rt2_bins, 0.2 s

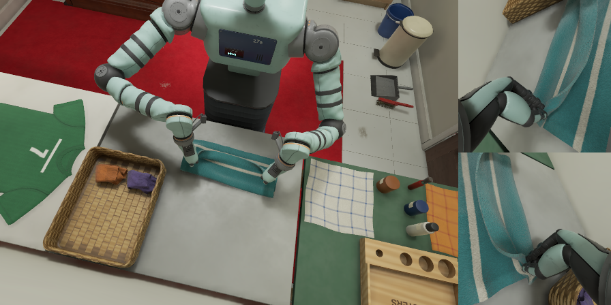R 459 -113 54, -21 -13 -97, 85 47 -24, 0, tips 14 27 105, 18 41 105, 5 40 106. L 469 170 54, -20 14 -97, -82 52 24, 0, tips 14 -28 104, 18 -40 105, 5 -38 104. Base. Camera 793 36 883, -42 -3 -91, -19 98 6

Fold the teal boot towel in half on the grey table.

0 117 127 122 124 138 154 255 128 128 128 128 128 128 128 128 128 117 128 122 134 136 104 255 128 128 128 128 128 128 128 128 128 128 128 128
